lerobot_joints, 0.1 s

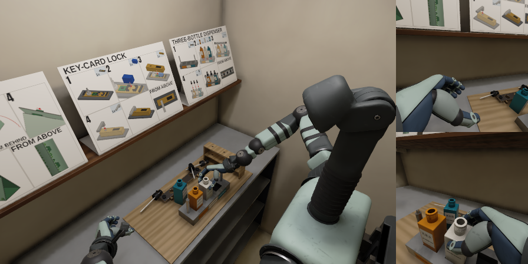R joints 115 55 42 124 4 17 -24, 484 -98 121, 1 70 -72, 100 2 3, 40, tips 12 13 105, 17 66 105, 2 66 105, -11 65 102. L joints 134 83 50 112 32 -12 -27, 513 277 228, 11 -76 -64, -99 -14 0, 55, tips 12 -6 105, 18 -73 106, 3 -73 105, -11 -73 102. Torso joints 749. Base. Camera 54 450 866, 54 -63 -56, -76 -65 -1
{"right_j1.pos": 115.3, "right_j2.pos": 54.9, "right_j3.pos": 41.6, "right_j4.pos": 123.9, "right_j5.pos": 4.1, "right_j6.pos": 17.3, "right_j7.pos": -24.5, "right_grip.pos": 49, "right_thumb_x.pos": 12.2, "right_thumb_y.pos": 13.4, "right_thumb_z.pos": 104.6, "right_index_x.pos": 17.5, "right_index_y.pos": 65.5, "right_index_z.pos": 105.4, "right_middle_x.pos": 2.4, "right_middle_y.pos": 65.6, "right_middle_z.pos": 105.4, "right_ring_x.pos": -10.5, "right_ring_y.pos": 65.5, "right_ring_z.pos": 102.3, "left_j1.pos": 133.6, "left_j2.pos": 83.1, "left_j3.pos": 50.4, "left_j4.pos": 111.6, "left_j5.pos": 31.6, "left_j6.pos": -12.0, "left_j7.pos": -26.9, "left_grip.pos": 68, "left_thumb_x.pos": 12.4, "left_thumb_y.pos": -5.6, "left_thumb_z.pos": 104.6, "left_index_x.pos": 17.6, "left_index_y.pos": -73.0, "left_index_z.pos": 105.5, "left_middle_x.pos": 2.9, "left_middle_y.pos": -73.1, "left_middle_z.pos": 105.4, "left_ring_x.pos": -10.8, "left_ring_y.pos": -72.7, "left_ring_z.pos": 102.3, "t1.pos": 749.0, "forward.pos": 0.0, "left.pos": 0.0, "turn_left.pos": 0.0}

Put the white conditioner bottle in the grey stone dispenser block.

{"right_j1.pos": 115.5, "right_j2.pos": 55.0, "right_j3.pos": 41.6, "right_j4.pos": 124.0, "right_j5.pos": 4.3, "right_j6.pos": 17.2, "right_j7.pos": -24.4, "right_grip.pos": 50, "right_thumb_x.pos": 12.0, "right_thumb_y.pos": 12.5, "right_thumb_z.pos": 104.6, "right_index_x.pos": 16.3, "right_index_y.pos": 66.1, "right_index_z.pos": 105.4, "right_middle_x.pos": 2.5, "right_middle_y.pos": 66.4, "right_middle_z.pos": 105.3, "right_ring_x.pos": -10.7, "right_ring_y.pos": 66.3, "right_ring_z.pos": 102.2, "left_j1.pos": 133.6, "left_j2.pos": 83.1, "left_j3.pos": 50.4, "left_j4.pos": 111.6, "left_j5.pos": 31.6, "left_j6.pos": -12.0, "left_j7.pos": -26.9, "left_grip.pos": 68, "left_thumb_x.pos": 12.4, "left_thumb_y.pos": -5.7, "left_thumb_z.pos": 104.7, "left_index_x.pos": 17.6, "left_index_y.pos": -72.8, "left_index_z.pos": 105.5, "left_middle_x.pos": 2.9, "left_middle_y.pos": -73.2, "left_middle_z.pos": 105.4, "left_ring_x.pos": -10.7, "left_ring_y.pos": -72.7, "left_ring_z.pos": 102.3, "t1.pos": 748.9, "forward.pos": 0.0, "left.pos": 0.0, "turn_left.pos": 0.0}
